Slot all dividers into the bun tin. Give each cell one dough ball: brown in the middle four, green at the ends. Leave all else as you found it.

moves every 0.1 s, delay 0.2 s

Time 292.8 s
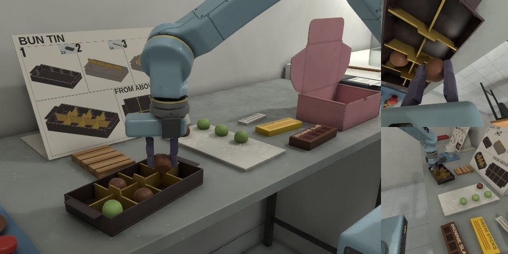C520 R490580414501600500599499510030e561487419

R500515500
R500519500
R500519500
R500516500
R500512500
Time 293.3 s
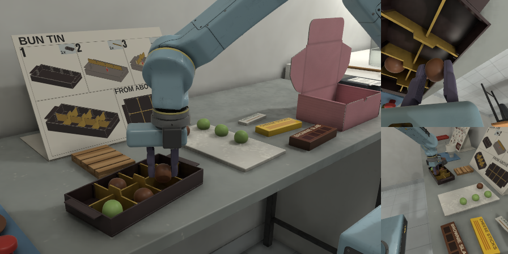C520 R491587414500600500599500510030e558490419

R500507500500500500505
hold
hold
R500500500
hold
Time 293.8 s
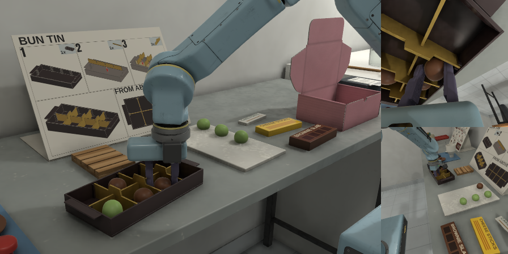C520 R491591414500600500599500510035e557491419

hold
R500496500
R500490500
R500480500
R501474501
R503474503501500500500
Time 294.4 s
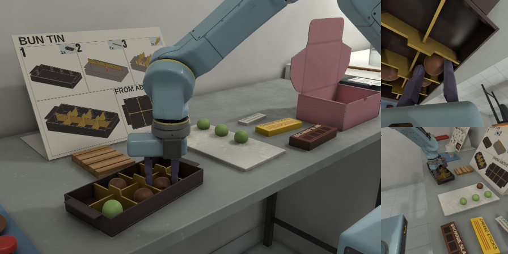C520 R491588414500600500599500510035e558490419

R505477507503500500500
R511485515507500501500
R518493523510499501513
R525497533514499501500e518486490
R530499541517499502500
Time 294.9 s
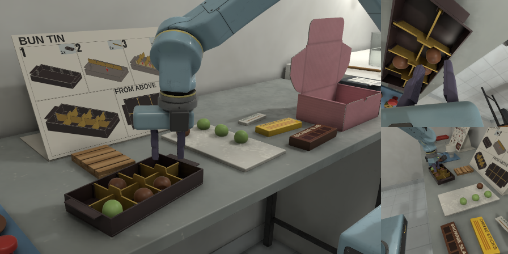C520 R496577420498600509599500511035e567483418

R533499542519499502500
R534500544520499502500
R533500545520499502500
R533501544519499502500
R533502543519499502500
